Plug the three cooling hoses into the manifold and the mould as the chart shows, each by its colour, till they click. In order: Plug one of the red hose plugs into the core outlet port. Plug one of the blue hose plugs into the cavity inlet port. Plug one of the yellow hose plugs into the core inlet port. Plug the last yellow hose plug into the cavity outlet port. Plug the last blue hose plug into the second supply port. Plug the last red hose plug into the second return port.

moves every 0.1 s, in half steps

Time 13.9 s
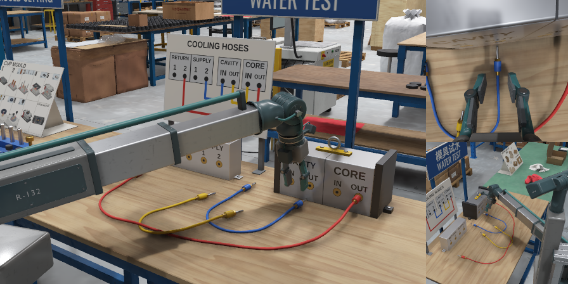C519 R555638553517597520577500436037e523586530

R505534504
R509558510500502500500
R512572513
R512572513
R511558511500502500500
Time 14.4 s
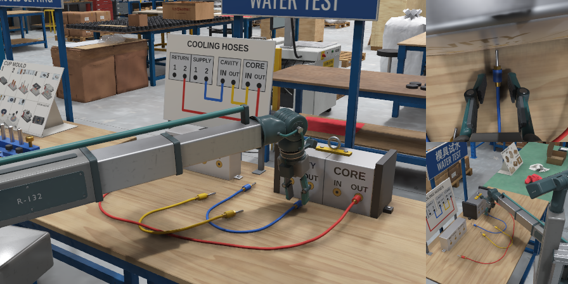C519 R556649555517597520576500435037e525595532

R506536507
R503516503
hold
R500500500500500500463
hold
hold
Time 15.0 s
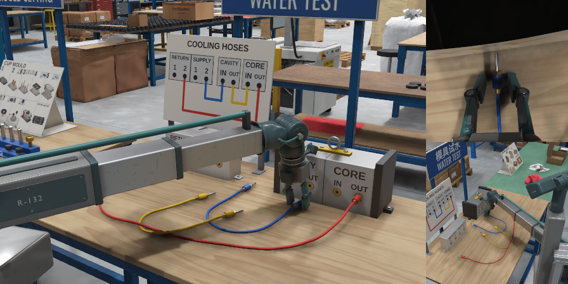C519 R557653556517597519576500435036e525599533

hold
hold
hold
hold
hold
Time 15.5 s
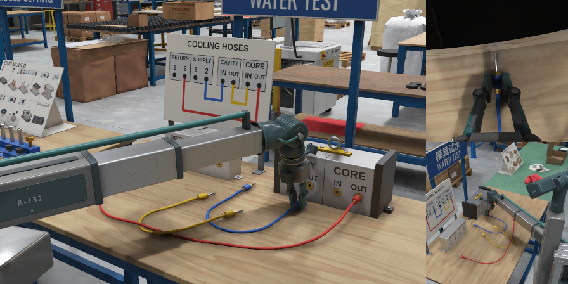C519 R557653556517597519576500435017e525599533

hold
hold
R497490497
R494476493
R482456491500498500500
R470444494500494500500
